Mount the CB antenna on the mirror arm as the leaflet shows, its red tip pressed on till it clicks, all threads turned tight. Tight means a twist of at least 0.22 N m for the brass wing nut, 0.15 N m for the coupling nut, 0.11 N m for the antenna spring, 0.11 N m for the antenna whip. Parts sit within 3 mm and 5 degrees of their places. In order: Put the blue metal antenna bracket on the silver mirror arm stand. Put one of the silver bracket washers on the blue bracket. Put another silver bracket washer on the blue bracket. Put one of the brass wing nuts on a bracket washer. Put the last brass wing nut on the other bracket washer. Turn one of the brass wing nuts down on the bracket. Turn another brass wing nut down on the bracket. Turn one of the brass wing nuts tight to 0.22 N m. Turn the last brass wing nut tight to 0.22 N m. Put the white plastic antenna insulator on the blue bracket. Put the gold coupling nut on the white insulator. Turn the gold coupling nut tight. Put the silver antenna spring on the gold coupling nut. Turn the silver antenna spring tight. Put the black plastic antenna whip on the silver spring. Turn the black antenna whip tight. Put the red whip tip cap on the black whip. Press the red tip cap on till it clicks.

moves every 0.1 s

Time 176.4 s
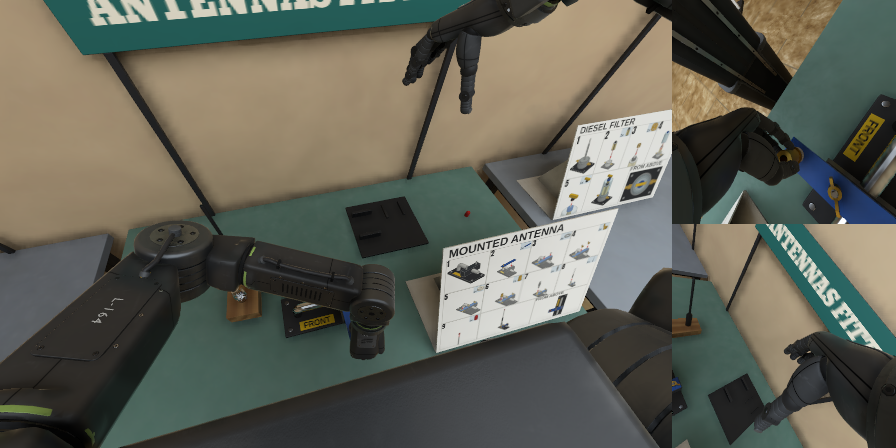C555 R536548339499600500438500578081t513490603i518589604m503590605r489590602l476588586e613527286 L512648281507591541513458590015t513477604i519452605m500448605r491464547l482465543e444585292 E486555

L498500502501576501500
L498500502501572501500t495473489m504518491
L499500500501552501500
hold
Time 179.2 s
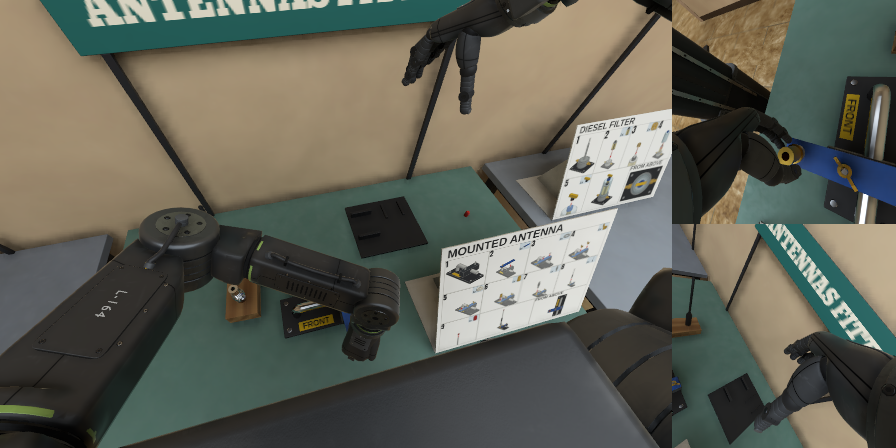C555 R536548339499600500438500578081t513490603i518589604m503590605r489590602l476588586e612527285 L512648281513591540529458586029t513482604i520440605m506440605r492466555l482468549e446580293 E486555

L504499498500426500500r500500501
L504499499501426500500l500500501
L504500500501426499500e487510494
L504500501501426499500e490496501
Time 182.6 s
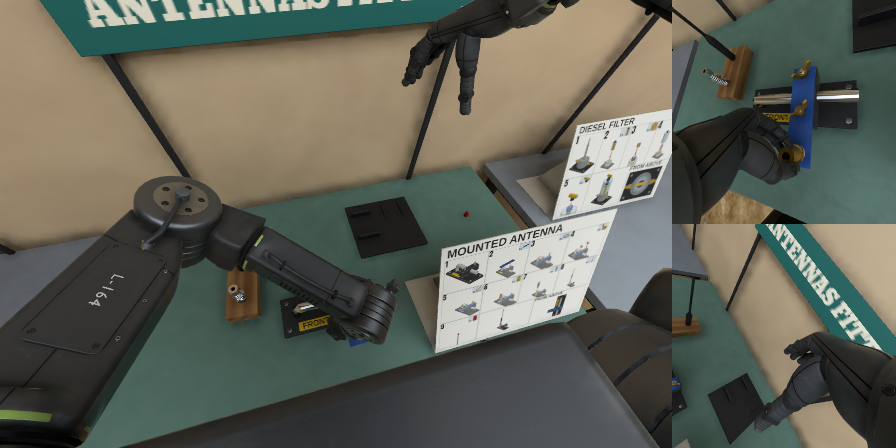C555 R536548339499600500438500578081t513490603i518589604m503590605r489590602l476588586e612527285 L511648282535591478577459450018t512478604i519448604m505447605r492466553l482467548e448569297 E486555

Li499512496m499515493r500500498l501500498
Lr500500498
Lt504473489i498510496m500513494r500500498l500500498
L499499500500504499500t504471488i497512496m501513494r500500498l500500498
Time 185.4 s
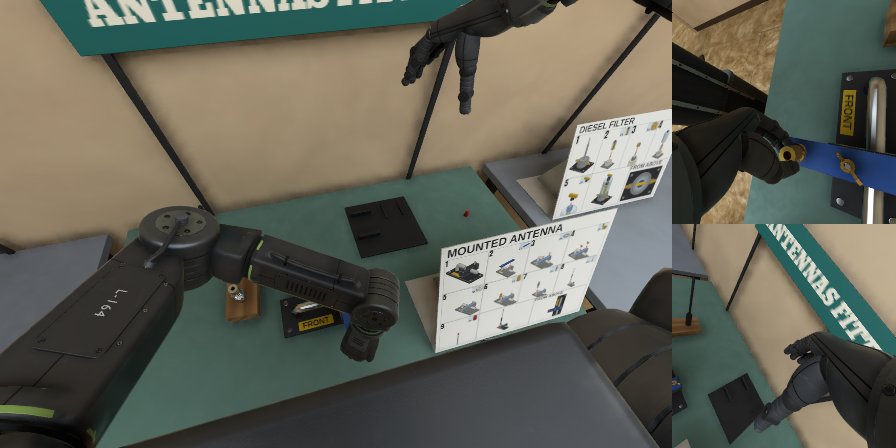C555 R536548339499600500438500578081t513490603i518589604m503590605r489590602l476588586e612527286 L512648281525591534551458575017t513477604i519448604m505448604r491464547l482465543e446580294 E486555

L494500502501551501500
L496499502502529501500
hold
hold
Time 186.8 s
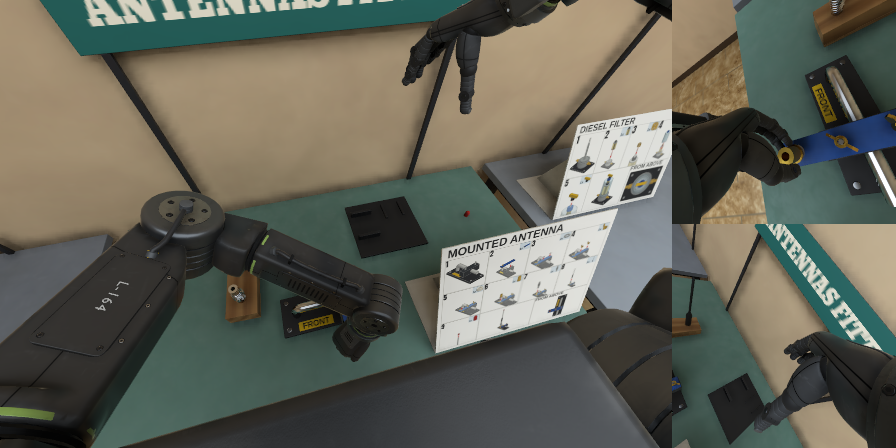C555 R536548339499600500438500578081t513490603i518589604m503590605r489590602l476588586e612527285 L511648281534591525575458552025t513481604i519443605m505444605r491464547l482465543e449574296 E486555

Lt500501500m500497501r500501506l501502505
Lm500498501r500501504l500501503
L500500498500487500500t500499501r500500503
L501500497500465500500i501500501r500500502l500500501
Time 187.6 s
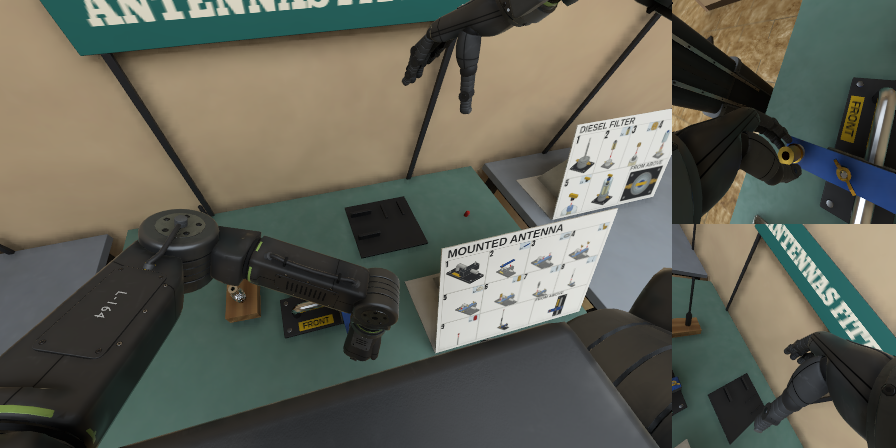C555 R536548339499600500438500578081t513490603i518589604m503590605r489590602l476588586e612527285 L512648281510591541522458588029t513481605i520440606m505440606r491466555l482467548e445582293 E486555

L504499499500425500500r500501501l500500501e486524487
L504500500500425500500l500500501e488511493
L504500501500425499500e490496501
L503500502500426499500e491485507
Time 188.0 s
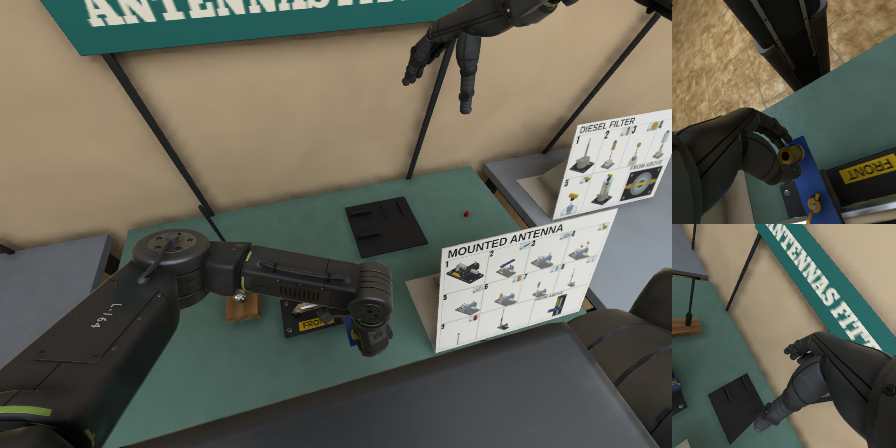C555 R536548339499600500438500578081t513490603i518589604m503590605r489590602l476588586e613527285 L512648281475590535449457575029t513481605i520440606m505440606r491466556l482467549e441587290 E486555

L502499503500426499500l501500501
L502499504500426499500e490496501
L501499503500425499500e490502497
L500499503500425499500e493497500
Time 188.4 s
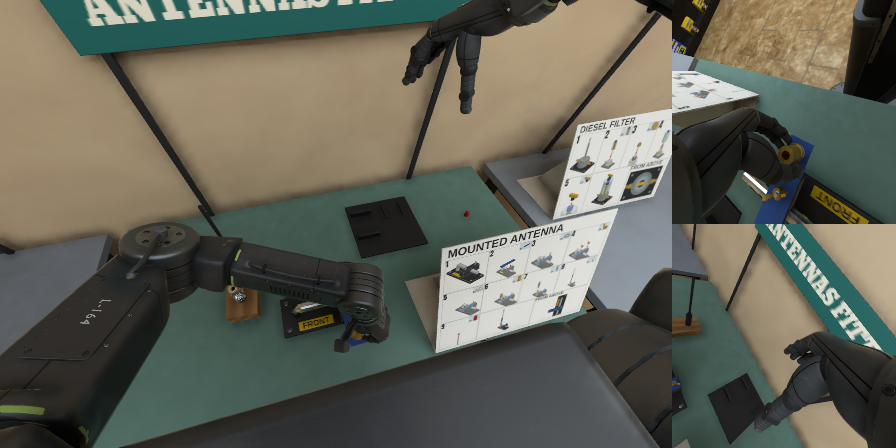C555 R536548339499600500438500578081t513490603i518589604m503590605r489590602l476588586e612527285 L513648282458590505410457512029t513481605i520440606m505440606r491467556l482467550e438585291 E486555

L499500503501425499500e496490504
L497500504501425499500e501481509
L496500504501425500500e506475512
L495499503500425499500e508481509
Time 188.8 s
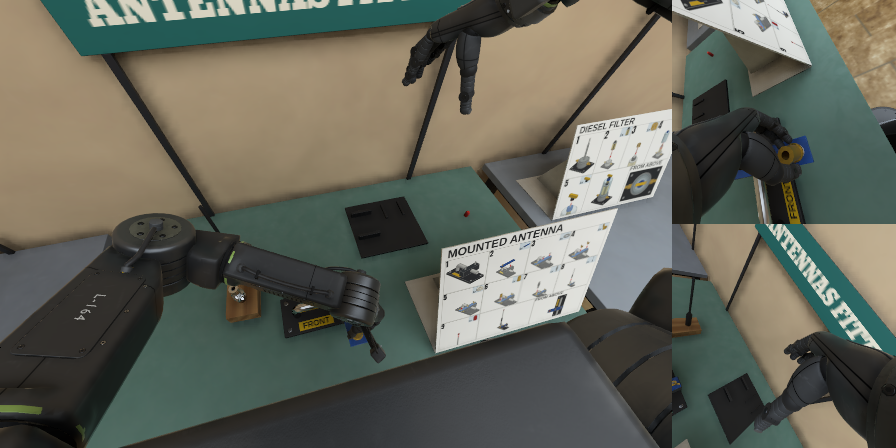C555 R536548339499600500438500578081t513490603i518589604m503590605r489590602l476588586e613527285 L512648282468591472432458440029t513481605i520440606m505440606r491467556l482467550e438580293 E486555

L495499502500425499500e507490505
L494499500500425499500e508496502
L494499499500425500500e514488506
L494499498501425500500e521479509
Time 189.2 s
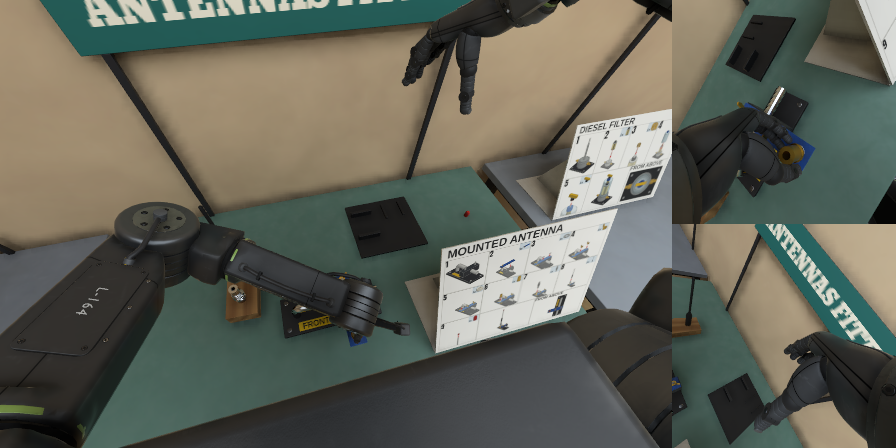C555 R536548339499600500438500578081t513490603i518589604m503590605r489590602l476588586e613527285 L512648282500591458499458409029t513481605i520440606m505440606r491467556l482467550e440577294 E486555

L495500498501425501500e525475510
L495500497501425501500e524478508
L496499497500438500500e517484505
L497499497500461500500e511492502
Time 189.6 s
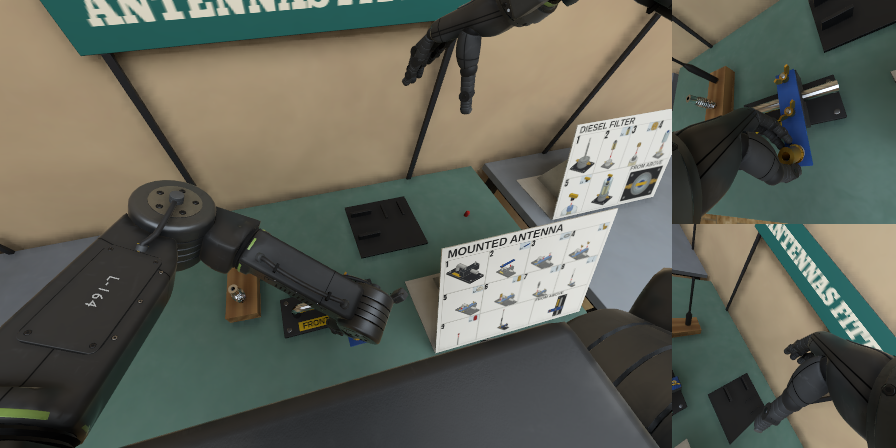C555 R536548339499600500438500578081t513490603i518589604m503590605r489590602l476588586e612527285 L511648282531591472566458437029t513481605i520440606m505440606r491467556l482467550e447570297 E486555

hold
L499500498500494500500
hold
hold
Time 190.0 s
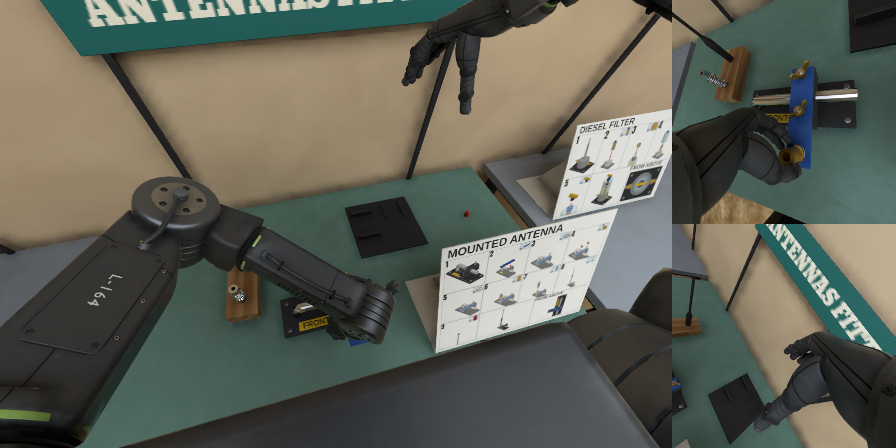C555 R536548339499600500438500578081t513490603i518589604m503590605r489590602l476588586e613527285 L511648282535591477575458449029t513481605i520440606m505440606r491467556l482467550e448569297 E486555

hold
Lt500496500i500504500m500503500
Lt500494500i500507500m500506500
hold
Lt500499500i500506500m500506500
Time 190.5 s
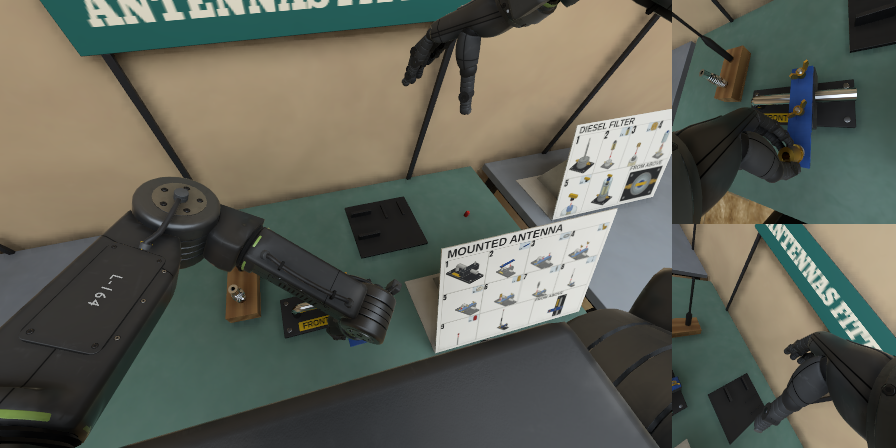C555 R536548339499600500438500578081t513490603i518589604m503590605r489590602l476588586e612527285 L511648282535591477575458449020t513479605i521447606m505446606r491467556l482467550e448569297 E486555

Lt500494498i499504499m500503499
Lt501482494i498509497m500507496r500500498l500500498
Lt503470488i498513495m500512494
Lt503468486i498514494m499513493r500500497
Lm499514494l501500498
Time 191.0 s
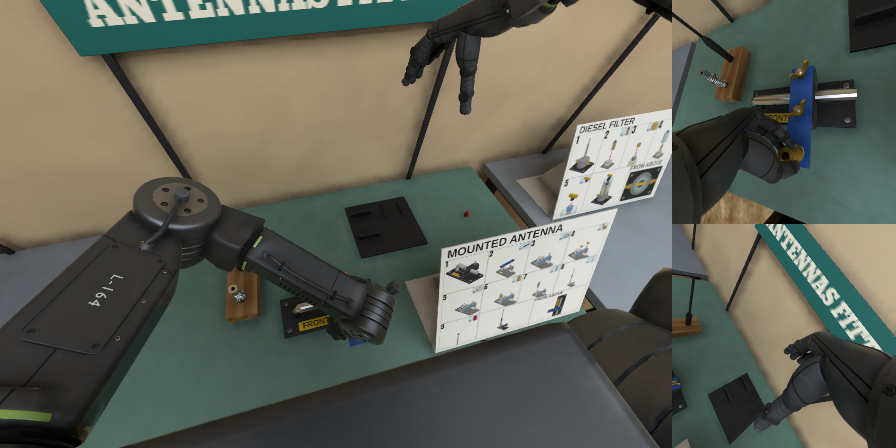C555 R536548339499600500438500578081t513490603i518589604m503590605r489590602l476588586e612527285 L511649282535591477575459449016t513476604i521449605m505446605r491467553l482467548e448570297 E486555

Lm499515493r500500498
Lt503470487r500500498l501500498
Lr500500498l500500498
L498499499499504500500
L499499500499523500500r500500498l500500498e493501500
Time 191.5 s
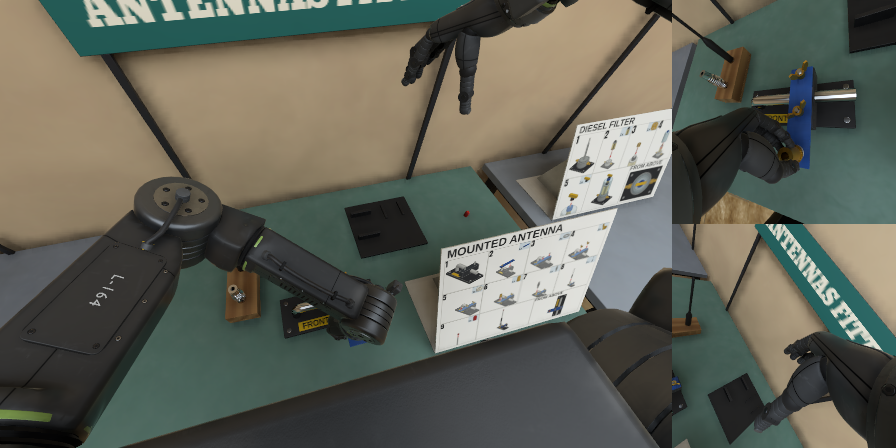C555 R536548339499600500438500578081t513490603i518589604m503590605r489590602l476588586e612527285 L511649282534591477575459448016t513476604i520450605m504446605r492467551l482467546e448569297 E486555

L500499501499546500500e487508498
L502499501499564499500e479516495
L503499501499572499500r500499498l500499499e476523492
L503499500500575499500e475527489
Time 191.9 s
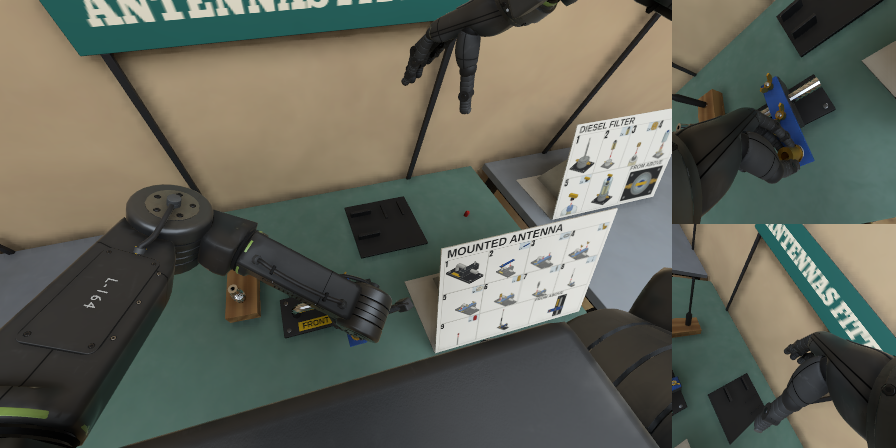C555 R535548339499600500437500578081t513490603i518589604m503590605r489590602l476588586e612527285 L512648282515591461534458416016t514476604i521449605m504446605r492467549l482467544e444573296 E486555

L503499499500576499500e480518492
L503499498500576499500e486507496
L503500498500576500500e492498500
L503500497499576500500e496496501
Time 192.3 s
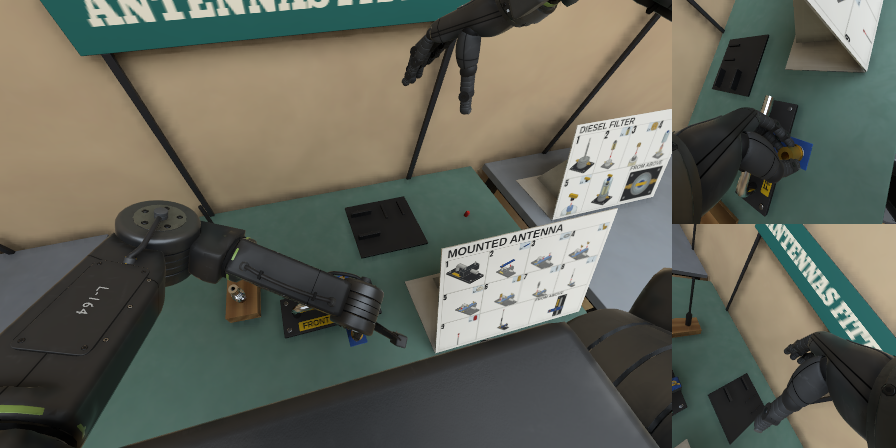C555 R536548339499600500438500578081t513490603i518589604m503590605r489590602l476588586e612527285 L512648282481591463459458419016t514476604i521449605m504446605r492466548l482466544e439577294 E486555

L502499496499576500500e497499500
L502499495499575500500t500471487r500499499l500499499e498505498
L501499495499575500500e499511496
L500499494499575500500e502513495
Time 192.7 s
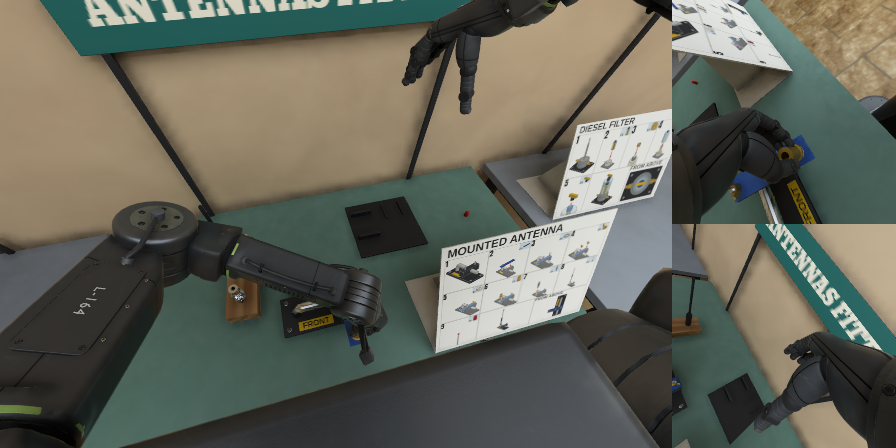C555 R536548339499600500438500578081t513490603i518589604m503590605r489590602l476588586e612527285 L513648282459591490412458477016t514476604i521449605m504446605r492465547l482465543e439578294 E486555

L499500494499576500500e504515494
L498500494500576501500e505517493
L497500495500576501500r500499500e506521491
L496499495500575501500e507524489
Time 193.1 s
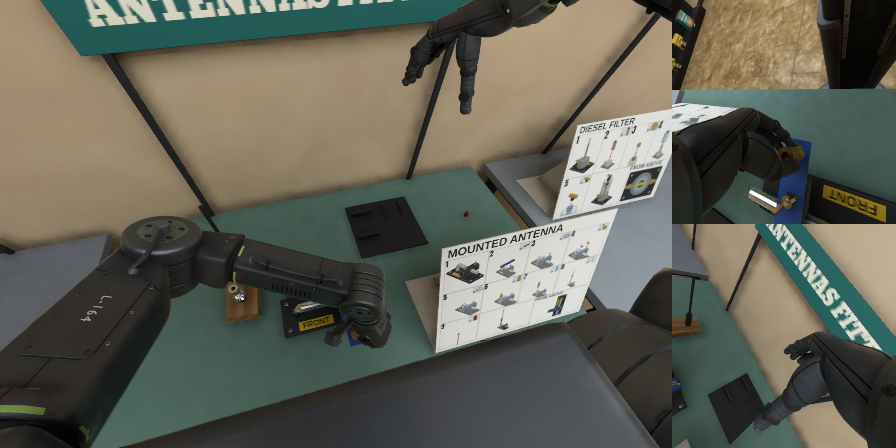C555 R536548339499600500438500578081t513490603i518589604m503590605r489590602l476588586e613527285 L513649281466591524425458551016t514476604i521449605m504446605r492465547l482465543e440584292 E486555

L495499496500575501500e509519491
L495499497500575501500
L495500497501576501500
L494499498501576501500e518475514
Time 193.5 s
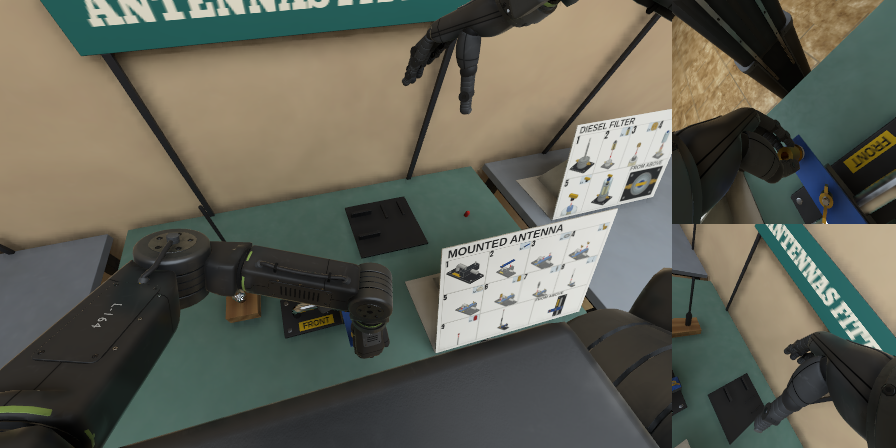C555 R536548339499600500438500578081t513490603i518589604m503590605r489590602l476588586e613527285 L512649281496591541489458590016t514476604i521449605m504446605r492464547l482465543e442587290 E486555

L494499499501575501500e518469515
L495499501501575501500t500470487m501515493e518468514
L495499501501571501500e516472511
L496499500501552501500e511479508
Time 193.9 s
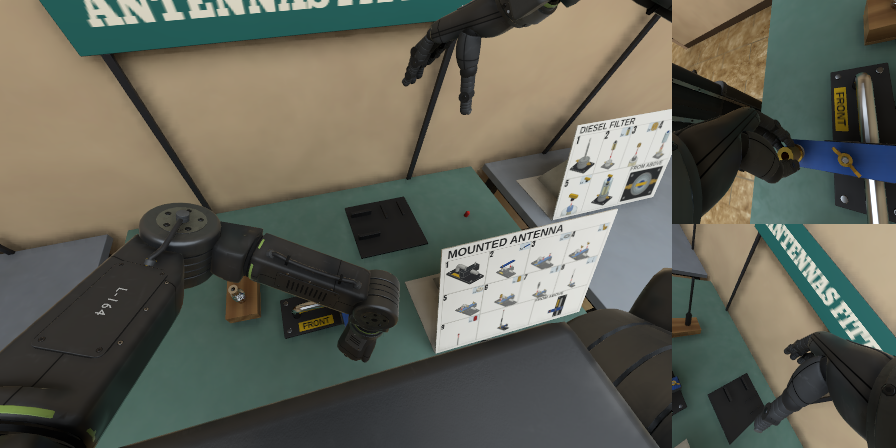C555 R536548339499600500438500578081t513490603i518589604m503590605r489590602l476588586e612527285 L512649281528591531560458568016t513476604i521449605m504445605r492464547l482465543e447577294 E486555

hold
L498499499501511500500
hold
hold
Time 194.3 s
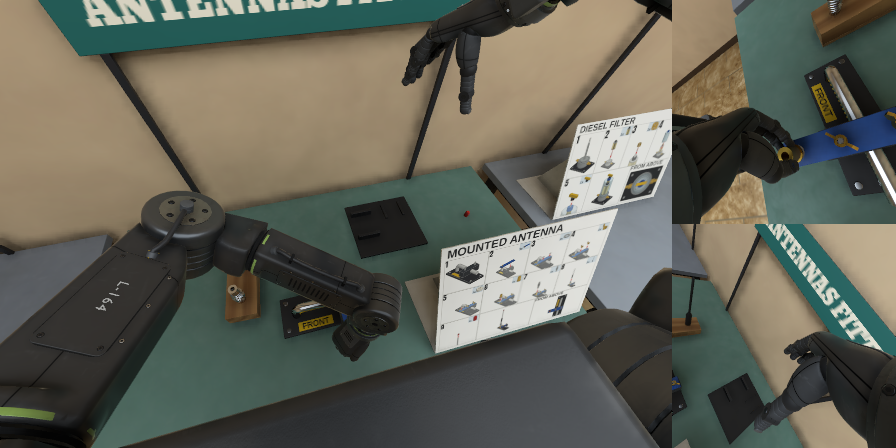C555 R536548339499600500438500578081t513490603i518589604m503590605r489590602l476588586e612527285 L511649281534591523576459551016t512476604i521449604m505445605r492464547l482465543e449574295 E486555

hold
Lt500484495i498506498m500508497
Lt501500500i500499500m500501500
Lt500501500m500499500
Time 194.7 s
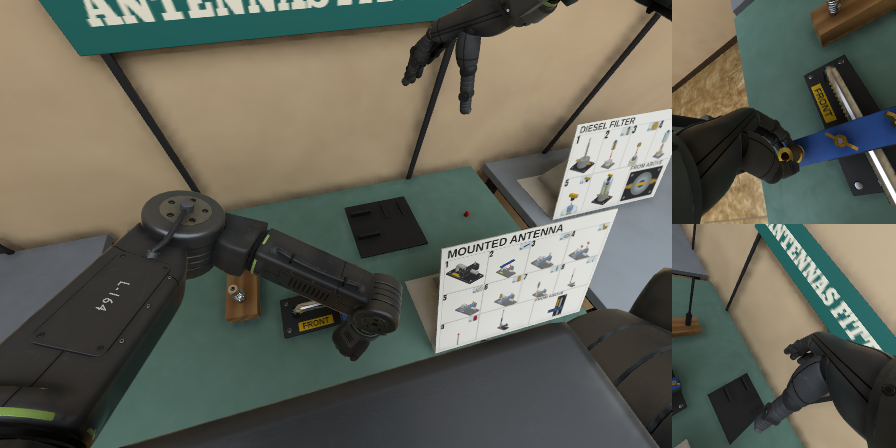C555 R536548339499600500437500578081t513490603i518589604m503590605r489590602l476588586e612527285 L511649281534591523576459551018t512478605i521448605m505446605r492464547l482465543e449574295 E486555

Lt500501500i500498500m500498500
Lt500501500i500498500m500497500
Lt500501499i500497500m500496500
Lt500504499i500494500m500496500r500500501l500501503
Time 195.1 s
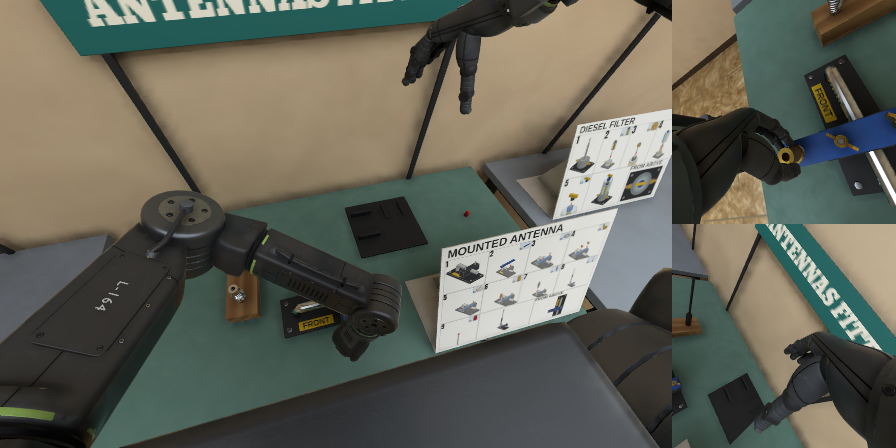C555 R536548339499600500438500578081t513490603i518589604m503590605r489590602l476588586e612527285 L511648281534591524575458551024t512480604i521446605m505442605r492464547l482465543e449574296 E486555

Lr500502505
Lt500502500i499495500l501502505
Lm501500500r500501503l500500503
L500500498501487500500t500499501i500499501r500500502l500500502
